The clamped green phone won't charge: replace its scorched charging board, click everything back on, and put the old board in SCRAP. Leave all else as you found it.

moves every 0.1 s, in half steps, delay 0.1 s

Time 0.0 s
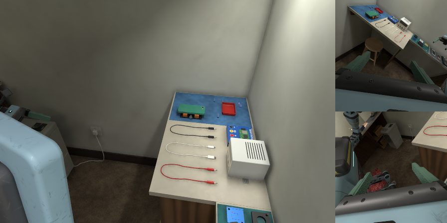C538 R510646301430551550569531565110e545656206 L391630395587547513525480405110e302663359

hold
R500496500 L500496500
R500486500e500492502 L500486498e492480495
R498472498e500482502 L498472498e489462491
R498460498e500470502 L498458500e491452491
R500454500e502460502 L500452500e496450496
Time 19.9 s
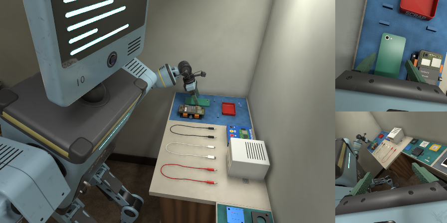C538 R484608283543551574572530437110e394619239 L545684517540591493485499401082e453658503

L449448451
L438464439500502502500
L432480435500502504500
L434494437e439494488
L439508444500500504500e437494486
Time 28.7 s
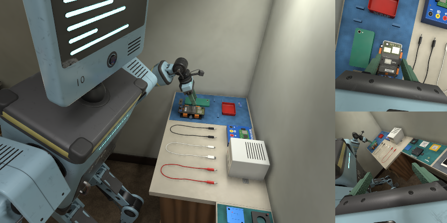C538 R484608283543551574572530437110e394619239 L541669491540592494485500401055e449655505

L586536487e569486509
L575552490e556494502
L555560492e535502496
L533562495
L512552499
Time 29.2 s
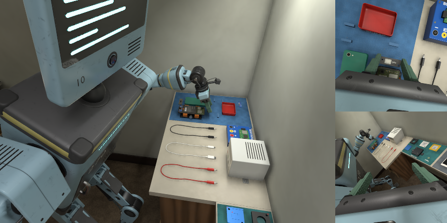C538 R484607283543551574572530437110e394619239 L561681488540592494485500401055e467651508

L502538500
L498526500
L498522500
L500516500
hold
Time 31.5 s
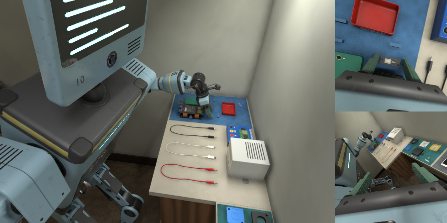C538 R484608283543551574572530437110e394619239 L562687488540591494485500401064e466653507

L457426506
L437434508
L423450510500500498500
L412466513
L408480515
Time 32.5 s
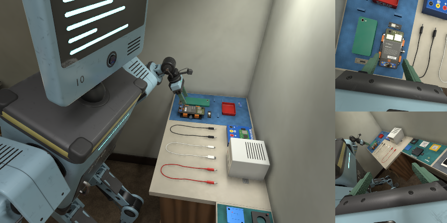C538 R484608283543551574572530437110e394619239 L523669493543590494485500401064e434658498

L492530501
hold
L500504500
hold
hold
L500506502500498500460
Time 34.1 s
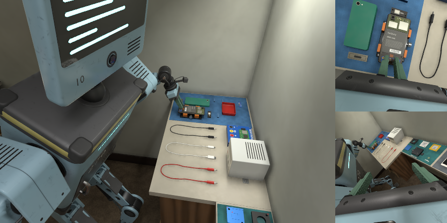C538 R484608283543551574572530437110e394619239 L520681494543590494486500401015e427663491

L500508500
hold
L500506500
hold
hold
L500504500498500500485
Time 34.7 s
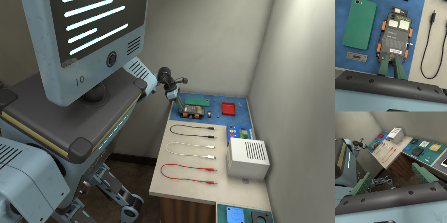C538 R484608283543551574572530437110e394619239 L520682494543590494486500401015e426663490

hold
hold
hold
L500498500
L500484500
L516466500
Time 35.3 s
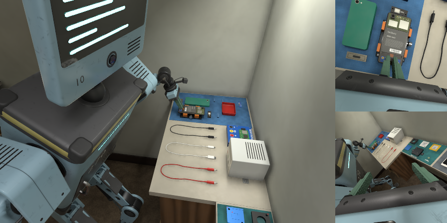C538 R484608283543551574572530437110e394619239 L520682494543590494486499401008e426663490

L540456502
L564460505502500502500
L584468507
L596478506
L598486506
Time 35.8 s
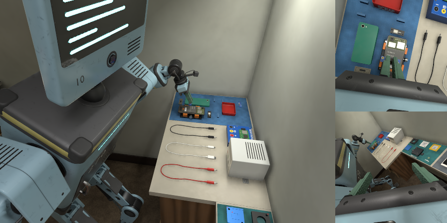C538 R484608283543551574572530437110e394619239 L536672495542590494486500401008e442658501

L598492508
L600496508
L602500508
L602504508e581466510
L600510508500502498500
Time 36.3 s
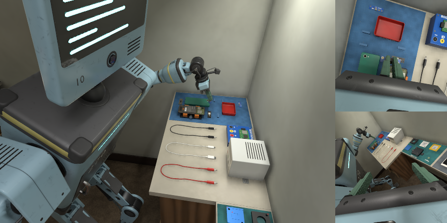C538 R484608283543551574572530437110e394619239 L564670497542590494486500401008e467649509

L598516508
L590522507
L576532508
L552538507500500498500
L526538505
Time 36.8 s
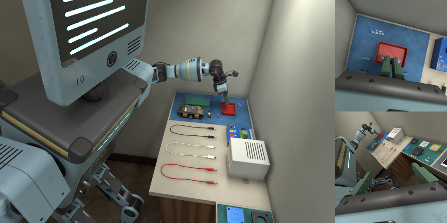C538 R484608283543551574572530437110e394619239 L588676499542590493485500401008e487637510

L508530501500500498500
L500516498
hold
hold
hold
L501510492
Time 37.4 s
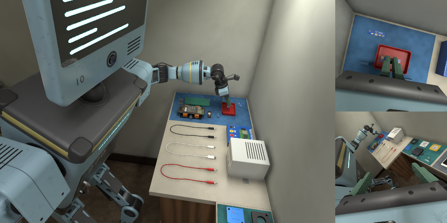C538 R484608283543551574572530437110e394619239 L590681500543590494485500401008e489637509

L501522486
L503526488
L503524494
L500518500
L498516502
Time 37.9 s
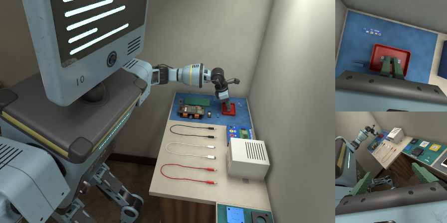C538 R484608283543551574572530437110e394619239 L590686497543590493485500401008e490639508

L500510500
hold
hold
hold
L500502500500500500510
L500502500500500500507
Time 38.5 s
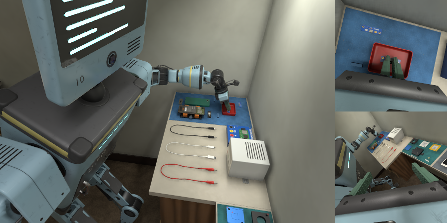C538 R484608283543551574572530437110e394619239 L590688497543590493485500401008e490640508

hold
hold
L500492500
L500472500e504494502
L511456511e510484503
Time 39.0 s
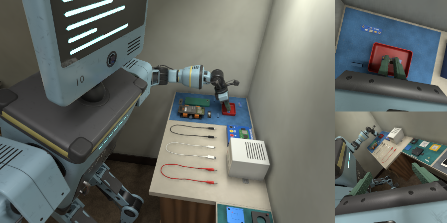C538 R484608283543551574572530437110e394619239 L590688497543590493485500401015e490640508

L529454531500498496500e520478500
L547464553499496492500e531480493
L557486568499496492500e540490484
L552504562499498492500
L532520539
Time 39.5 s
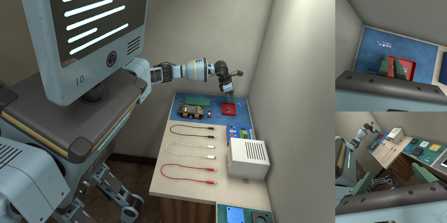C538 R484608283543551574572530437110e394619239 L599679507547588493486500401015e496635507

L516520520500500496500
L505512507
hold
hold
hold
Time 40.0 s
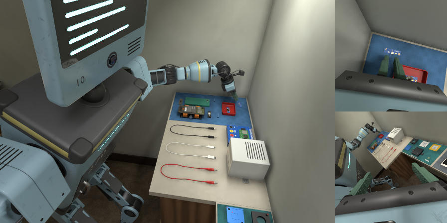C538 R484608283543551574572530437110e394619239 L604682513550587493486500401015e500637504

L516510498
L531520495
L535524492500498500500
L529524493
L515522495
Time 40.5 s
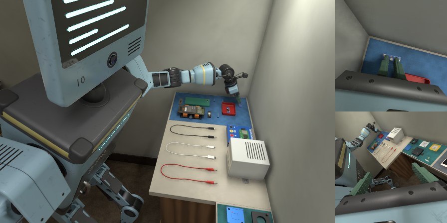C538 R484608283543551574572530437110e394619239 L610686511549587493487500401015e506639499

L504518498
L500512500
hold
hold
L500502500500500500485
hold
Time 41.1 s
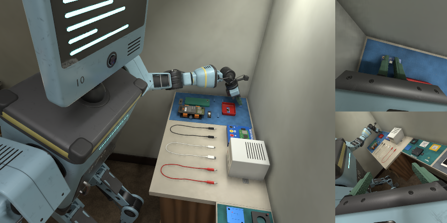C538 R484608283543551574572530437110e394619239 L611689511550587493487500401015e509641497

hold
hold
L500494500
L498478500
L484458498
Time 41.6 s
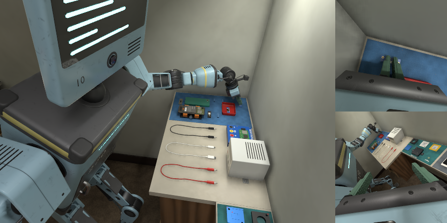C538 R484608283543551574572530437110e394619239 L611688511550587493487500401007e508641497

L461444492
L443446484500502500500e439480548
L440462480e442504532
L440476482498502502500e446520521
L433480483498502502500e440528516
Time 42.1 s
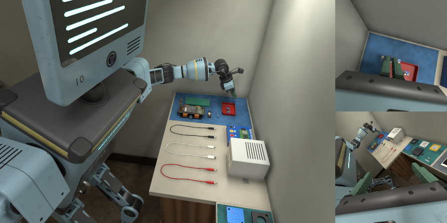C538 R484608283543551574572530437110e394619239 L598676508550586494487501401007e496637506

L415478481e428538513
L402482480500502500500
L393486481
L393488483
L395492483498500502500
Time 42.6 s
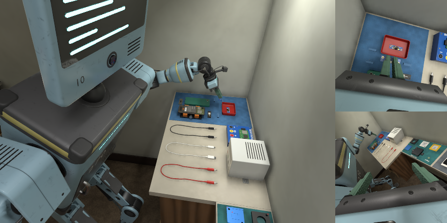C538 R484608283543551574572530437110e394619239 L573671503550586493486501401007e476648509

L395496483498502502500
L391500481
L391504481
L393508483
L395512483
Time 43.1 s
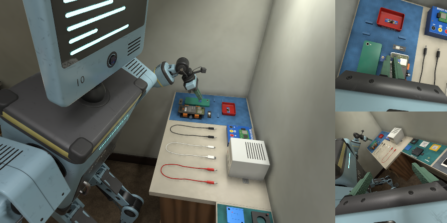C538 R484608283543551574572530437110e394619239 L544670498550586493485501401007e452658503

L397518483
L407524486e411522443
L433528489e433518447
L460532494e456512461
L482534498
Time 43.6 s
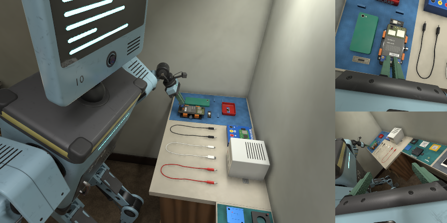C538 R484608283543551574572530437110e394619239 L521676494550586493486500401007e428664490

L496526500498502500500
L500512500
L500504500500500500500
hold
hold
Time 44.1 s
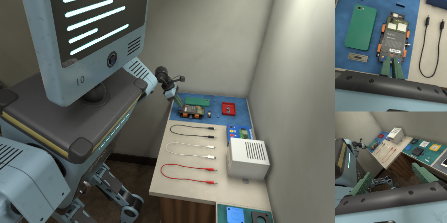C538 R484608283543551574572530437110e394619239 L520680494549587492485500401007e424665486

L502504500500498500500
L502508498
L502510498500498500500
L500510500
hold
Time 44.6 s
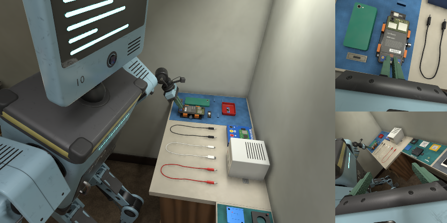C538 R484608283543551574572530437110e394619239 L520682494550587493486500401008e424666485

hold
hold
L500500500500500500510
L500500500500500500507
hold
hold
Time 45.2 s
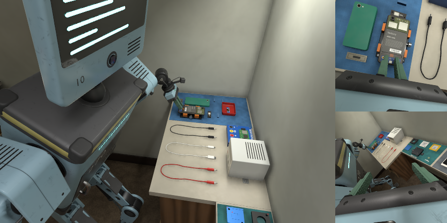C538 R484608283543551574572530437110e394619239 L520682494550587493486500401014e424666485

L502490498
L506474499
L526464497500500502500
L557468492501502506500
L584480486501502508500
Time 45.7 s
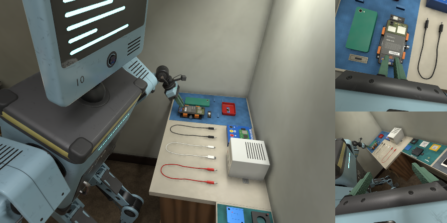C538 R484608283543551574572530437110e394619239 L522677494549587493486500401014e428665489

L596490486501502508500
L598498486503500508500
L596508486503500508500e603478531
L578516488501500506500
L547524493
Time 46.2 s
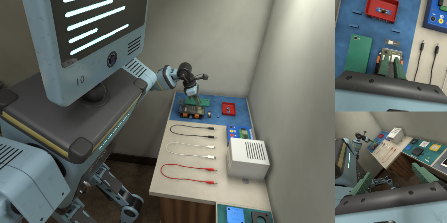C538 R484608283543551574572530437110e394619239 L548675490542591494485500401014e456659503

L522522496
L506510499500502500500
hold
L500500500500500500500
hold
